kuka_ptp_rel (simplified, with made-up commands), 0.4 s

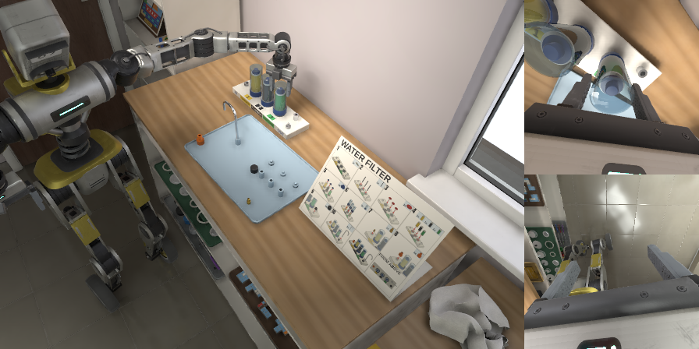R joints -12 112 32 132 -61 89 -129, 288 -283 298, 0 0 -100, 0 -100 0, 110. L joints 54 84 -53 43 -94 89 60, 297 724 150, 0 0 -100, 98 21 0, 63. Torso joints 451. Base. Camera 1129 -305 1111, -45 50 -74, 74 67 0

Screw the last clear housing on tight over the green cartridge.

R: PTP_REL {A1 -0.04, A2 -0.29, A3 -0.22, A4 0.25, A5 -0.37, A6 -0.10, A7 0.08}
L: PTP_REL {A1 1.08, A2 0.24, A3 -2.01, A4 0.19, A5 0.83, A6 -0.49, A7 32.45}
L: GRIP(50.6)
SET_torso({t1 1.9})
